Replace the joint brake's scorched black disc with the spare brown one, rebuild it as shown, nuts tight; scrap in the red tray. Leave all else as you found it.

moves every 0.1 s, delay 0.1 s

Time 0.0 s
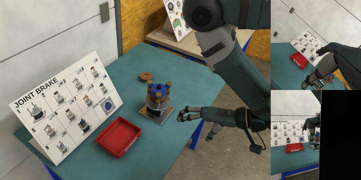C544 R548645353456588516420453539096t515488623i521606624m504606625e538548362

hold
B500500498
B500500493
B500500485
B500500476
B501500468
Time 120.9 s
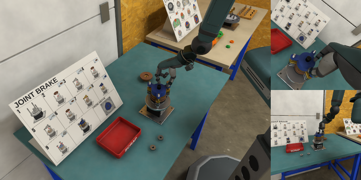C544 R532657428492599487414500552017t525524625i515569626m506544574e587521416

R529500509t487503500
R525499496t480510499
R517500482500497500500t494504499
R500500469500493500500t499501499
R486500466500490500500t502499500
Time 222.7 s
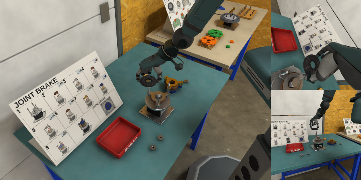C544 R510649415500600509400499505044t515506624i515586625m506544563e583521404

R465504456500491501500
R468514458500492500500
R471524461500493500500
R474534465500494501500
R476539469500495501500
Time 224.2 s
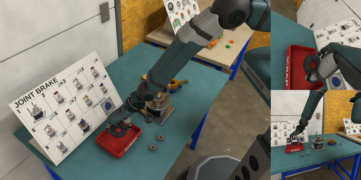C544 R482684381497600509402499482044t515506624i515586625m506544563e564561389

R500507499500500500500
R501515497
R501521497
R500522499
R500519500
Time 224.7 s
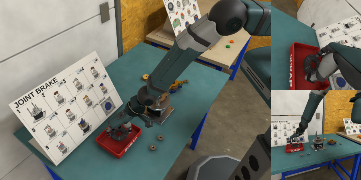C544 R482691380497600509402499481044t515506624i515586625m506544563e563568388

R501513500
R501506500
hold
R500500500
hold
Rt501516499i501484499m500501500
Rt500505500i500495500
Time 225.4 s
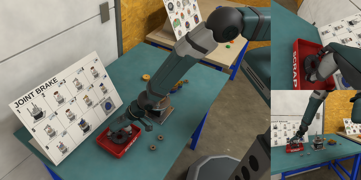C544 R482695380497600509402499481045t515505624i515587625m506545563e562571388

Rt500499500i500501500m500499500
Rt500497500i500503500m500499500
Rt500495500i500505500
Rt500493500i500507500m500500505
Rt500496500i500505500m500499507
Rt500499500m500500508
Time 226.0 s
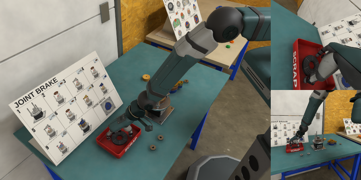C544 R482695380497600509402499481056t515498624i515595625m506543567e562571388

Rm500500506
hold
Rm500500502
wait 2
R500490500t500499500i500501500
R500479500
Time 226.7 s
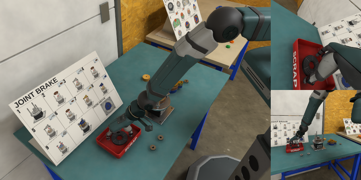C544 R482695380497600509402499481055t515499624i515595625m506543574e562570388

R500467501
R502460502
R507453508500501500500
R513451515500502500500
R519453522500504499500
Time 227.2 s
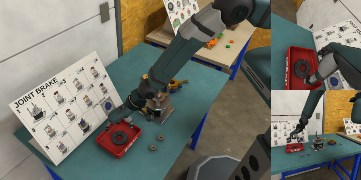C544 R484676382496600509402498482057t515498624i515596625m506543574e566550390

R522457527500505499500
R524459530500505499500
R526461532500506499500
R529469536500507499500
R532479540500508499500
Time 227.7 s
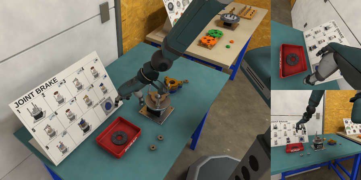C544 R496654396497600509400498492057t515498624i515596625m506543574e577528397

R534490543500509499500
R535497544500509499500
R536500545500510499500
R536501546500510500500
R536500546500511500500
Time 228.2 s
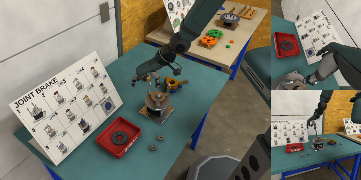C544 R513650417499600509400498508057t515498624i515596625m506543574e585520407

R536500545500511499500
R536500546500512499500
R537501546500512500500
R537501546501512500500
R535504545501512500500
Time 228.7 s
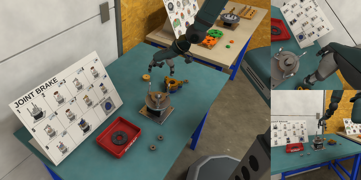C544 R532650439501600508404498529057t515498624i515596625m506543574e592516419

R531514540500511499500
R526527533500509499500
R520540525500507499500
R516547520500506500500
R512546515501504500500
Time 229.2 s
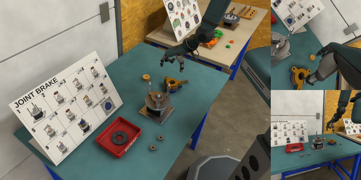C544 R545663456503600508410499544057t515498624i515596625m506543574e589527432

R509539511501503500500
R506530507
R503522503
R501512501
hold
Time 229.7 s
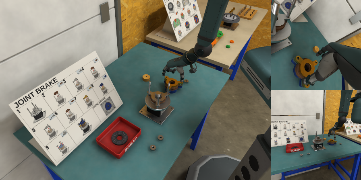C544 R548680460503600508412499547057t515498624i515596625m506543574e584540438

hold
hold
R501508500
R500516500
R500523500
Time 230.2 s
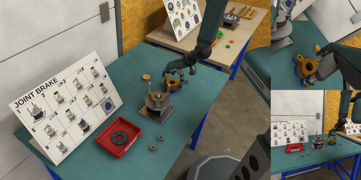C544 R548683460503600508412499547057t515498624i515596625m506543574e583543439

R500524500
R501520500
R500514500
R500507500
hold
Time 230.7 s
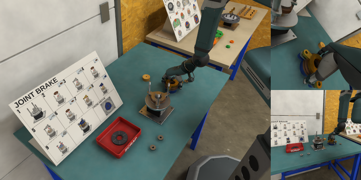C544 R548692460503600508412499547057t515498624i515596625m506543574e580551441

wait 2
Rt500506500i500495500
hold
Rt500506500i500495500
Rt500505500i500495500
Rt500505500i500495500
